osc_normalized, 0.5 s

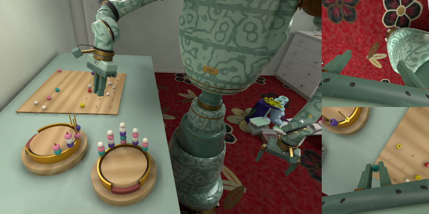R 417 -313 928, 25 -5 -97, -18 -98 1, 17. L 88 354 655, -1 1 -100, 0 -100 -1, 110. Base. Camera 803 160 1282, -72 -39 -57, -53 85 8

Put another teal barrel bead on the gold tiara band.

[0.511, 0.257, 0.340, 0.001, 0.007, 0.246, 1.00, 0.000, 0.000, 0.000, 0.000, 0.000, 0.000, -1.00, 0.000, 0.000, 0.000]
